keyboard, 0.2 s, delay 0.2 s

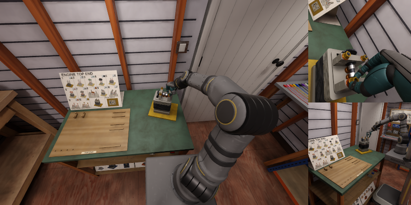R 100 511 514, -1 100 1, -52 -1 85, 2, tips 13 29 104, 13 50 105, 6 38 53. Base. Camera 746, 0 76 65, 100 0 0

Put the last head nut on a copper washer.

> f2 x2
